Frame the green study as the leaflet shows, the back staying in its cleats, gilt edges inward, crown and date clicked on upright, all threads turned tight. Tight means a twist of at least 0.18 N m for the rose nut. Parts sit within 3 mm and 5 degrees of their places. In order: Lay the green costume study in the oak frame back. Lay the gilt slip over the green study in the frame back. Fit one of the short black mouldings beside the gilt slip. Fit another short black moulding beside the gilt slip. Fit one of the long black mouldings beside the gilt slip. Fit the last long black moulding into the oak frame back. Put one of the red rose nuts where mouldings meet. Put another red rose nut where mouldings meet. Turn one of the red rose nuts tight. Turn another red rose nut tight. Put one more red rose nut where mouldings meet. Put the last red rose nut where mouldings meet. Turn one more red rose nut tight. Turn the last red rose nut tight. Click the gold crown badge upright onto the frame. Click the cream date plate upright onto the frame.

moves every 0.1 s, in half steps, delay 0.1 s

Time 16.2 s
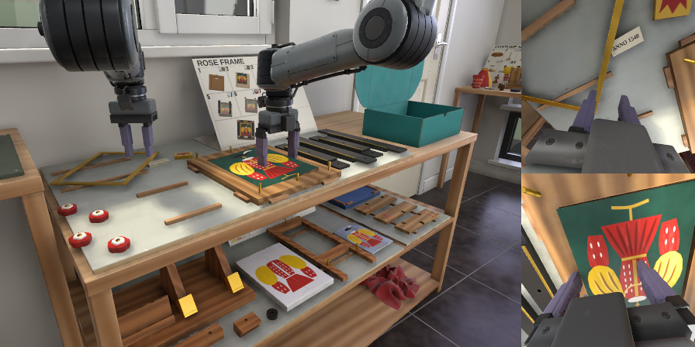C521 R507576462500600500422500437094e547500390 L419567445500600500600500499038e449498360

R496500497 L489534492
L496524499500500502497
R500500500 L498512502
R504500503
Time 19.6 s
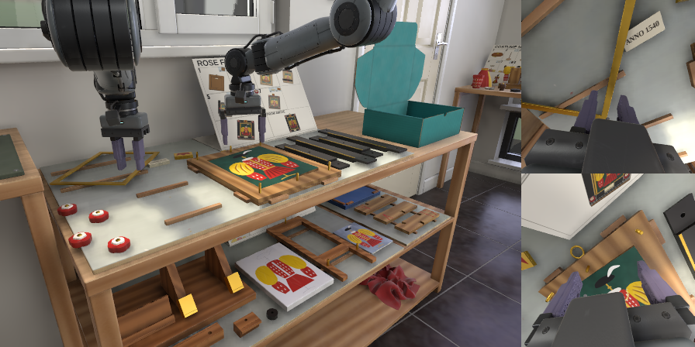C521 R482570486501600500593499536094e542490426 L417574443500600500600500497035e448498361

R481508517500442502500
R492518513500464500500
R497520506500484500500
R498514502
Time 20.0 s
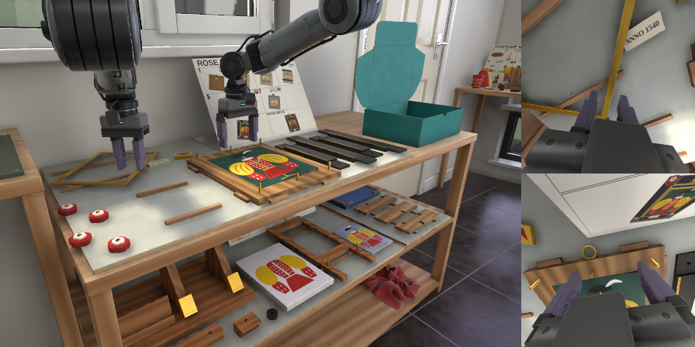C521 R479573489500600500578500563094e539485433 L417574443500600500600500497035e448498361

hold
R500502500
hold
hold
R500504498
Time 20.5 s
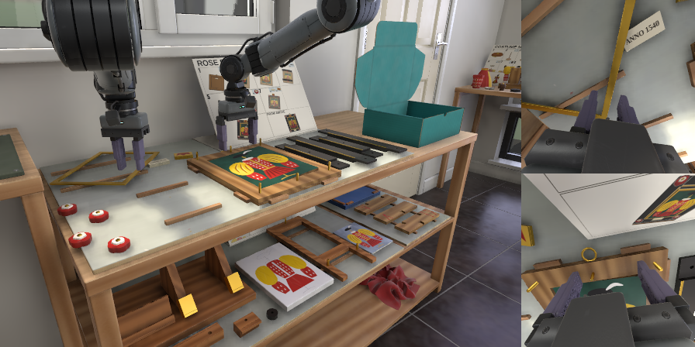C521 R479574489500600500578500563094e539485434 L417574443500600500600500497035e448498361

R500508498
R498510498
R498510498
R501506496
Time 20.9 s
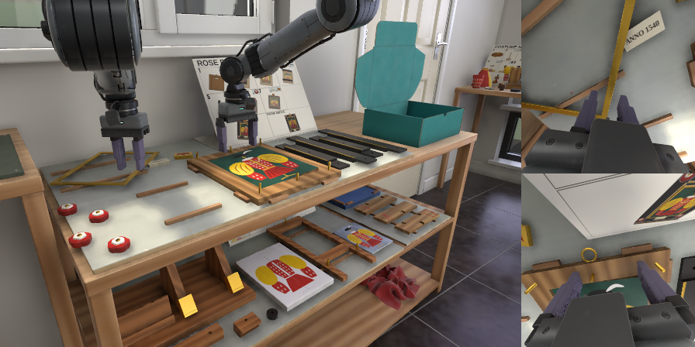C521 R478576489500600500578500563094e538485434 L417574443500600500600500497035e449498361

R503504494
R503502494
R503500494
hold
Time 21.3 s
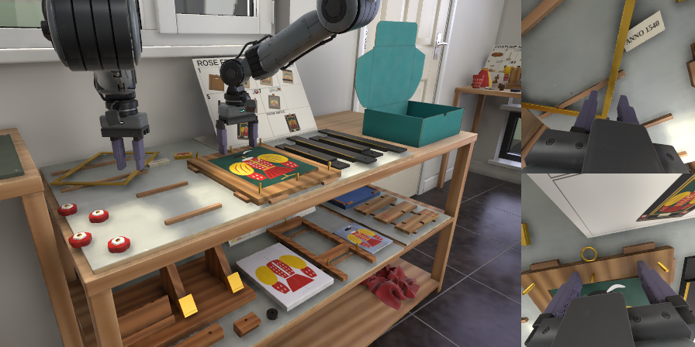C521 R479576488500600500578500563094e539486433 L417574443500600500600500497035e449498361

R500500498
R498500500
R498500502
R495500505
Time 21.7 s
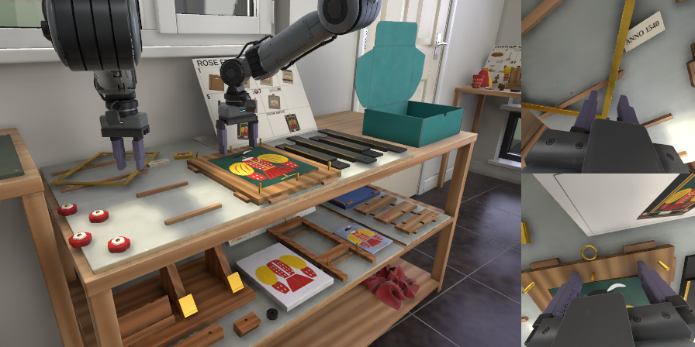C521 R479576487500600500578500563094e539486433 L417574443500600500600500497035e449498361

hold
R497500504
hold
hold
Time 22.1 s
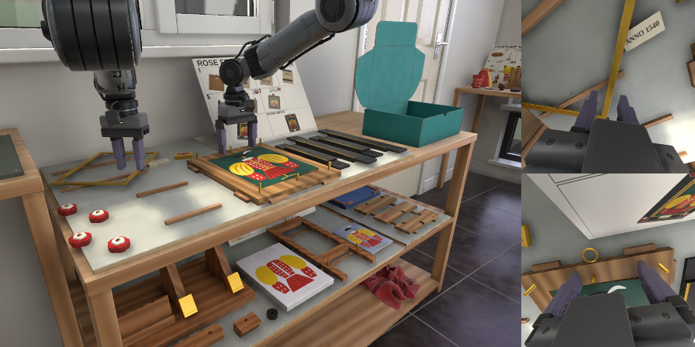C521 R478576488500600500578500563094e538485434 L417574443500600500600500497035e449498361

hold
R500494498
R503488496
R516488489
R532490480498500500500
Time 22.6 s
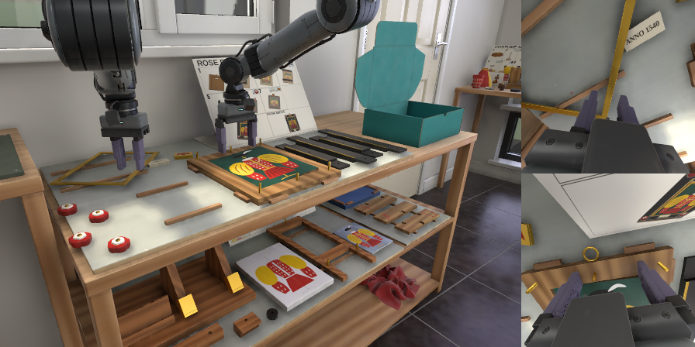C521 R479575488500600500578500563094e541487432 L417574443500600500600500497035e449498361

R546496470
R553500465
R554502463
R547504466
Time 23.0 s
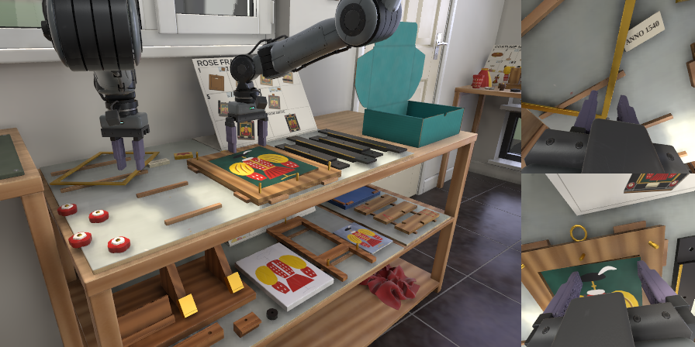C521 R489574481500600500578500563094e551494422 L417574443500600500600500497035e449498361

R531508477
R514510488
R503508496
R496506497
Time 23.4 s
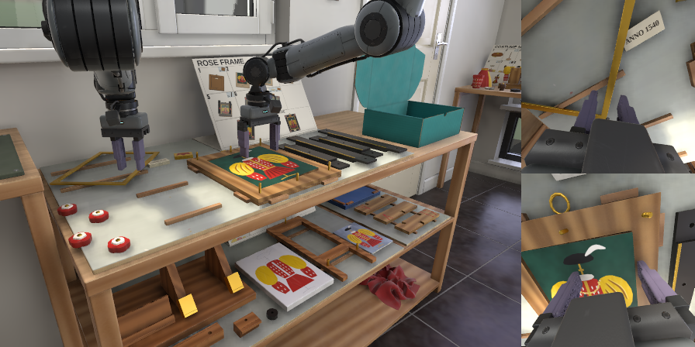C521 R495575477500600500578500563094e555496418 L417574443500600500600500497035e449498361

R494502497
R495500495
R496500497
hold
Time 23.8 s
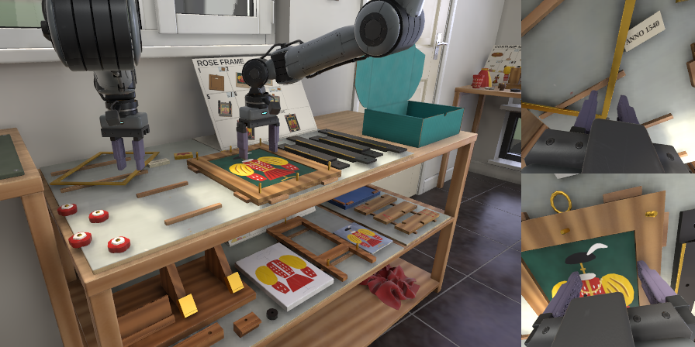C521 R494576476500600499578500563094e555496418 L417574443500600500600500497035e448498361

hold
R504500503
R506500503
R505500505
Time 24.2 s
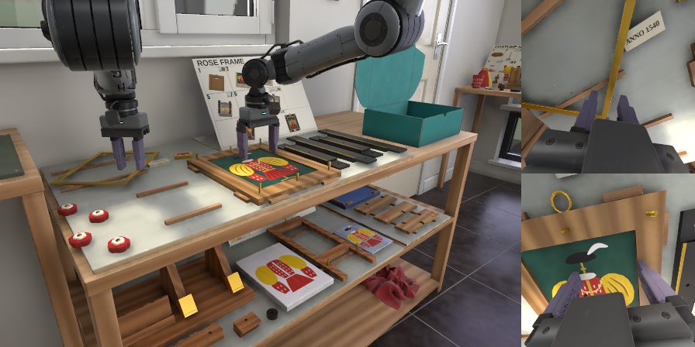C521 R494576476500600499578500563094e555496418 L417574443500600500600500497035e448498361

hold
hold
hold
R500490500
R502476500
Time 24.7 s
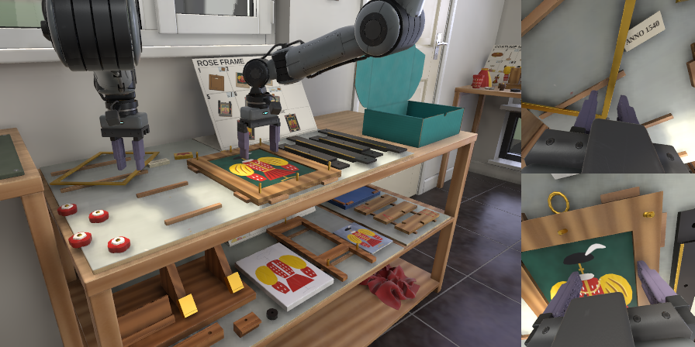C521 R495576477500600499578500563094e555496418 L417574443500600500600500497035e449498361

R508462499
R521456498
R545466498
R572480497
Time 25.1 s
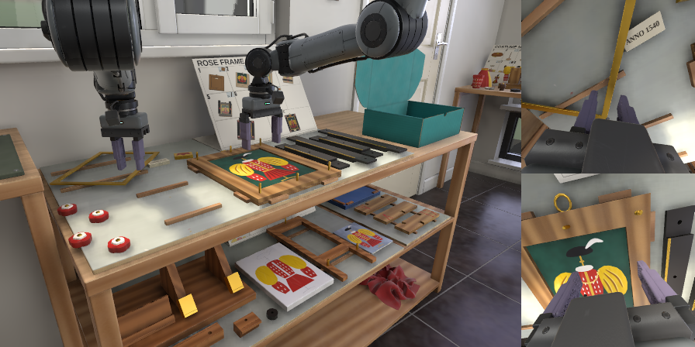C521 R498567476500600500578500563094e556498412 L417574443500600500600500497035e449498361

R590490496
R598494496
R600496496
R600498496
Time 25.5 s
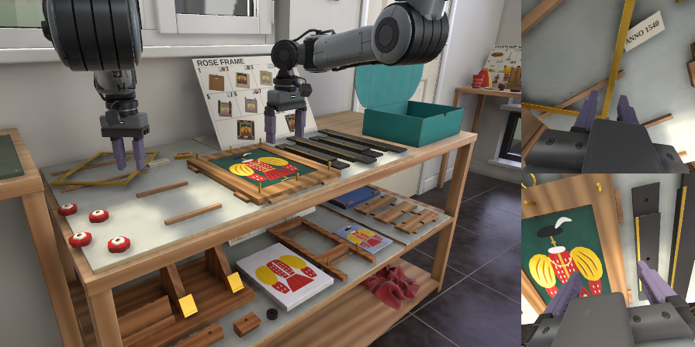C521 R518565476500600500578500563094e561500402 L417574443500600500600500497035e449498361

R600498496e518502471
R600496496e513502476
R598496498e506502479
R598496498e501504482
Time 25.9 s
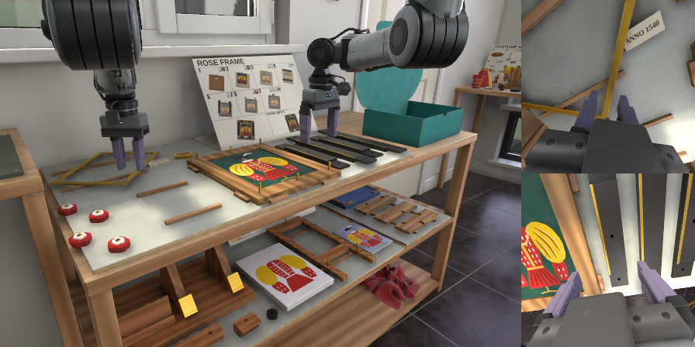C521 R540564475500600500578500563094e564501396 L417574443500600500600500497035e449498361

R594496495e500504488
R588496496e501502494
R565498498500500498500e503502494
R541498499e501502492
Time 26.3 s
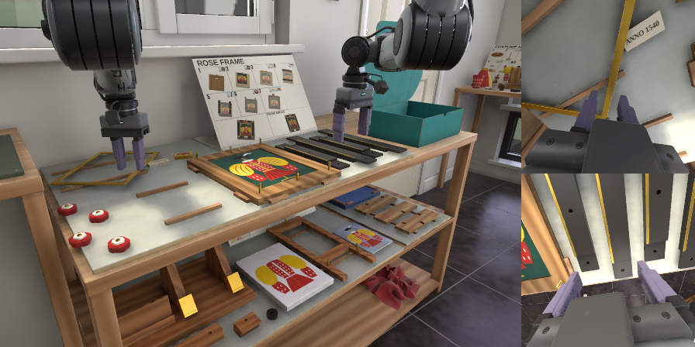C521 R560563474500600500578500563094e563501394 L417574443500600500600500497035e449498361

R520500500
R504500499500500500500
R500500500
hold
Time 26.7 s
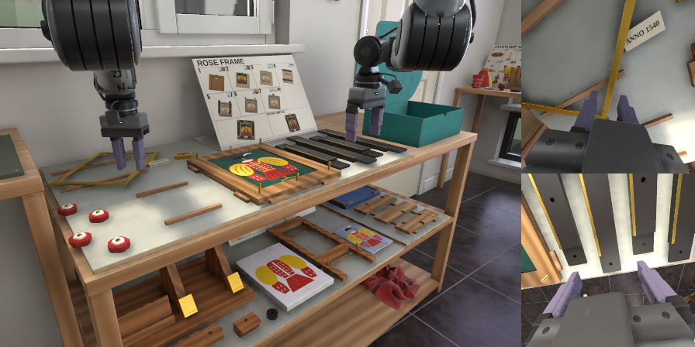C521 R564563473500600500578500563094e563501393 L417574443500600500600500497035e448498361

hold
L500504500
L502508498
L502514498
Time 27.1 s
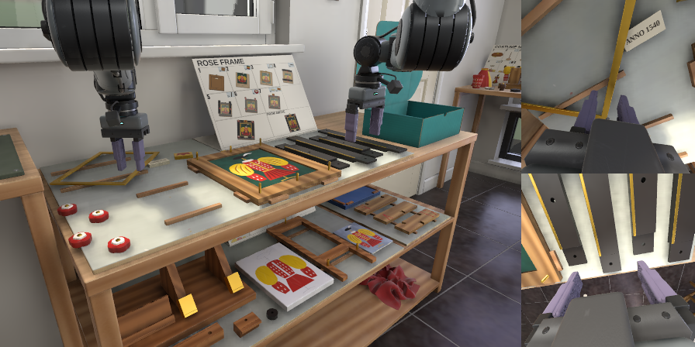C521 R564563473500600500578500563094e563501393 L417575443500600500600500497035e448498361

L502520498
L500516500502502498500
L500512500
L500506500500500500500
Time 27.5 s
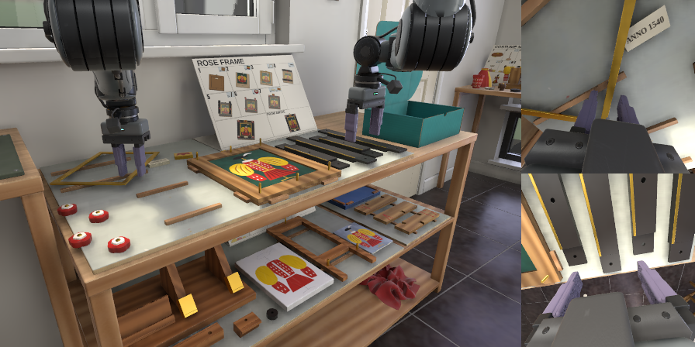C521 R564563473500600500578500563094e563501393 L418578443501600501600499496035e449498361

hold
hold
L500500500500500500465
hold
hold
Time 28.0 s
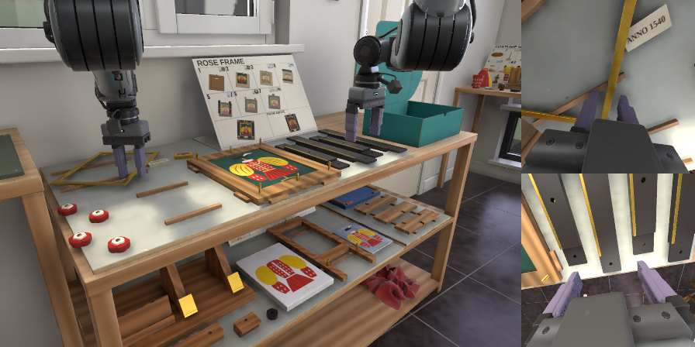C521 R564563473500600500578500563094e563501393 L418579443500600500600500496035e449498361

hold
hold
hold
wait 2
L500490500
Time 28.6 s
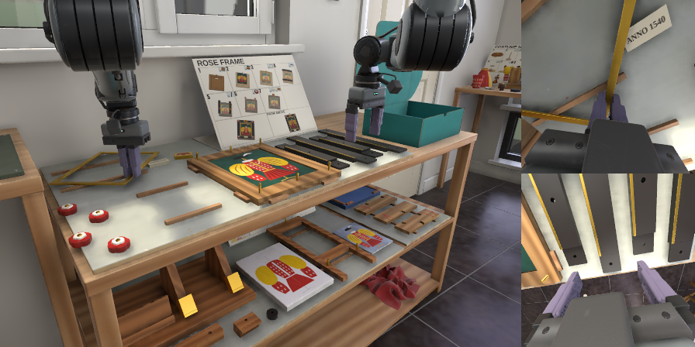C521 R564563473500600500578500563094e563501393 L418578443500600500600500496011e449498361

L502476500
L504460499
L509448498500498500500
L526454493500492500500
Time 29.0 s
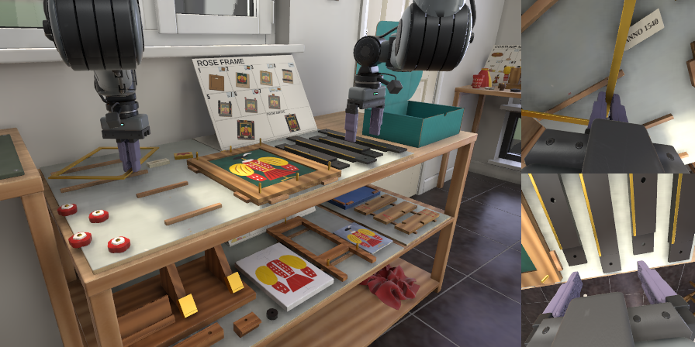C521 R564563473500600500578500563094e563501393 L418572443500600501600500496011e450497359

L549468489500486500500
L572484483500480500500
L589494480500474500500
L595500479500474500500
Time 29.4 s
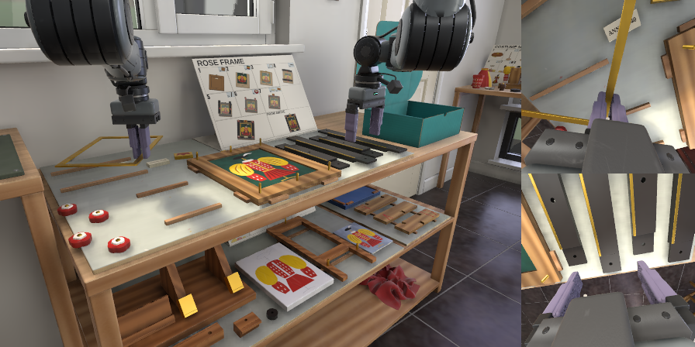C521 R564563473500600500578500563094e563501393 L431566440500600500600500509011e445495350

L595500479500474498500
L596500477500472498500
L598500477500472500500
L595500479500474500500
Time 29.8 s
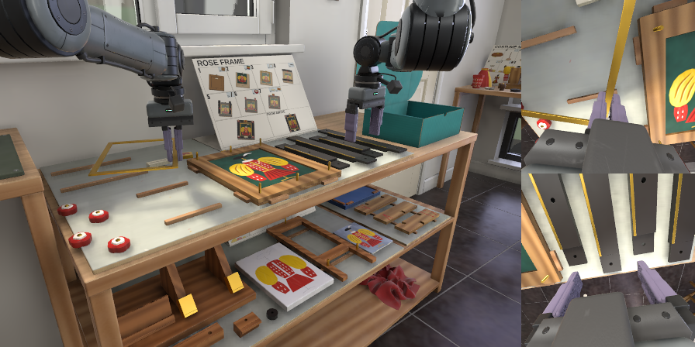C521 R564563473500600500578500563094e563501393 L452566434500600501595500530011e431493349

L595500479498474498500
L598500477498474498500
L596500477500474500500
L591500480500474500500
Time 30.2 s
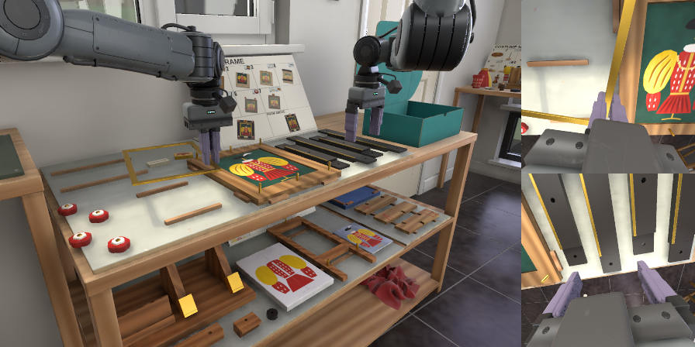C521 R564563473500600500578500563094e563501393 L474566429500600500587500549011e423496360

L585500481500476498500
L566500484500482498500
L541500489500490500500
L519498497498494500500
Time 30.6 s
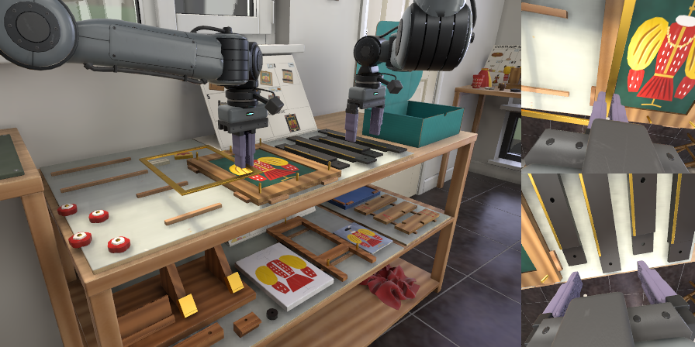C521 R564563473500600500578500563094e563501393 L489566425500600501578500562011e425499369

L506498501
hold
hold
B501499500
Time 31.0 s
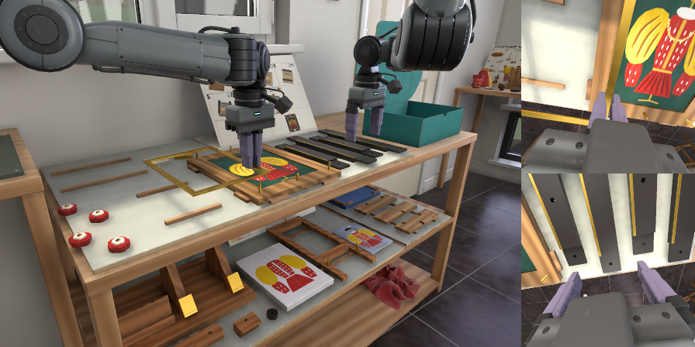C521 R564563473500600500578500563094e563501393 L491566425500600500577500563011e426499369

B506494500
B515485500
B525474500
B534466500
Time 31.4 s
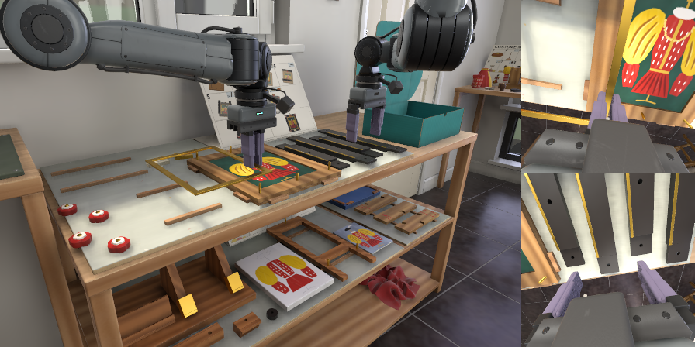C521 R567564477500600500578500563094e569501399 L494566429500600500577500563011e432499376

B539461499
B540459499
B539460500
B535465500
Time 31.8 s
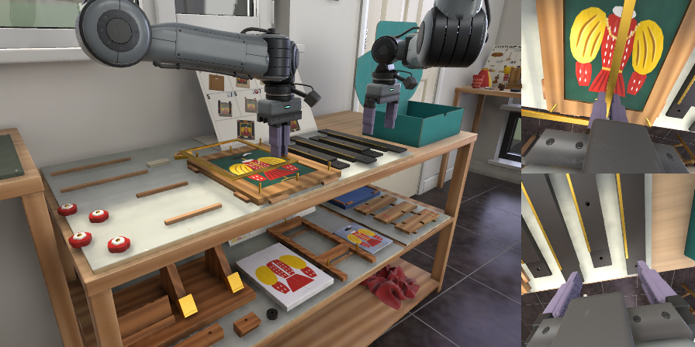C521 R585563496500600500578500563094e586501418 L511566448500600500578500563011e448499394

B528472500
B518482500
B507493500
hold
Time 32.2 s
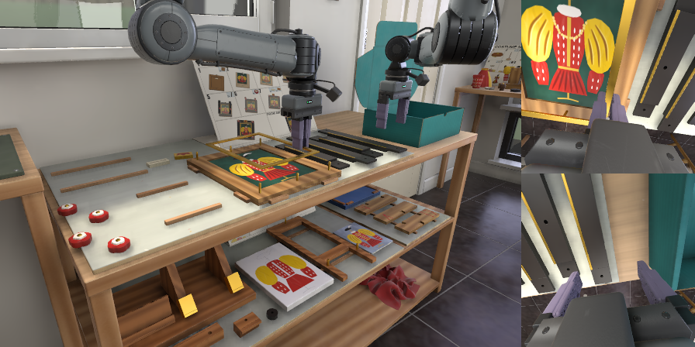C521 R595563508500600500578500563094e594501427 L522566460500600500577500563011e457499404

hold
hold
hold
hold
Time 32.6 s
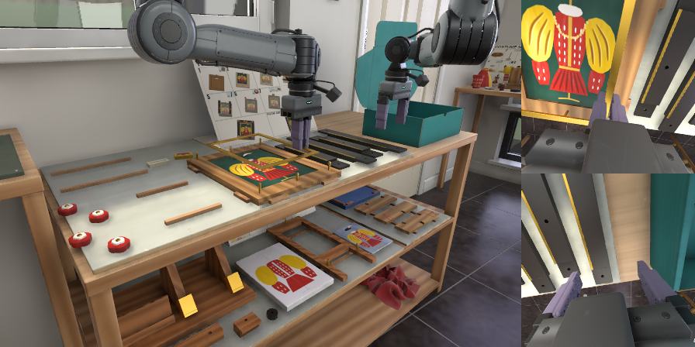C521 R594563507500600500578500563094e593501427 L521566459500600500578500563011e456499403

hold
L500506500
L502514502
L502526502
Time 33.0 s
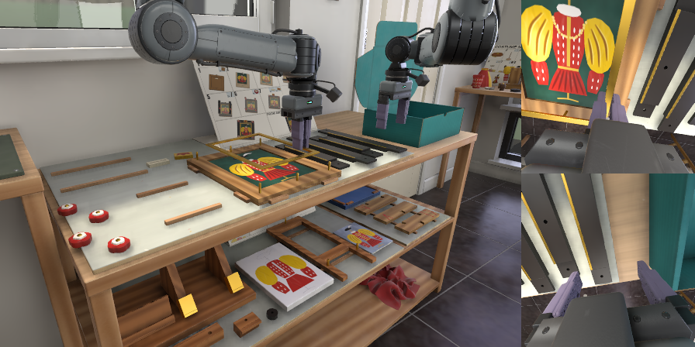C521 R594563507500600500578500563094e593501427 L521567459500600500578500563011e457499403

L502532500
L500528500
L500520500
hold
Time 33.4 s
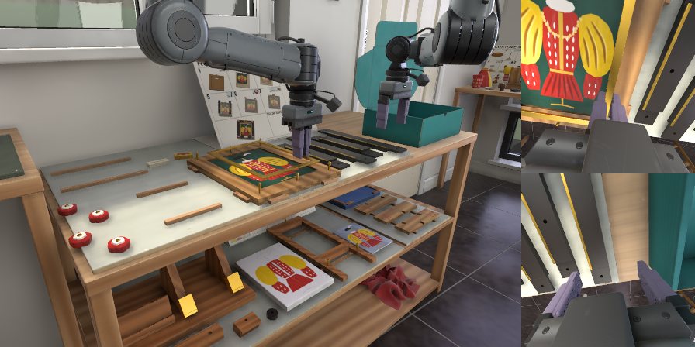C521 R595563507500600500578500563094e593501427 L522573459500600500578500563011e462499399

hold
hold
L500504502502502498500
L500506502
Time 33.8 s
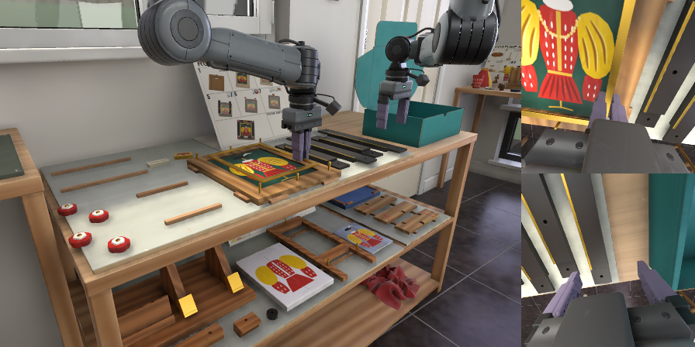C521 R594563507500600500578500563094e593501427 L521574460500600500578500563011e463499398

L500508500
L500510502502498498500
L500508502
L500506500
